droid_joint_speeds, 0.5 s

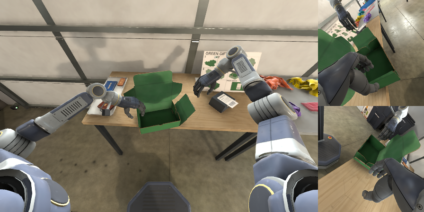R joints 28 84 -61 27 97 -106 -101, 593 -260 956, 0 0 -100, -25 97 0, 52, tips 15 13 124, 21 80 126, 4 80 125, -12 81 122, -28 82 110. L joints 55 72 -87 91 104 -60 -46, 480 124 901, 0 -14 -99, -27 95 -13, 44, tips 15 -17 125, 21 -76 125, 4 -76 125, -12 -77 121, -27 -79 109. Torso joints 543. Base. Head 0 49. Camera 113 0 1401, 66 0 -75, 0 -100 0

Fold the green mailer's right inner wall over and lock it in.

[0.01, 0.00, 0.00, 0.01, 0.00, 0.00, 0.01, 0.46, 0.000, 0.000, 0.000, 0.000, 0.000, 0.000, 0.000, 0.000, 0.000, 0.000, 0.000, 0.000, 0.000, 0.000, 0.000, -0.35, 0.12, 0.01, -0.25, -0.01, -0.21, -0.19, 0.54, 0.000, 0.000, 0.000, 0.000, 0.000, 0.000, 0.000, 0.000, 0.000, 0.000, 0.000, 0.000, 0.000, 0.000, 0.000, 0.000, 0.000, 0.000, 0.000, 0.00, 0.00]
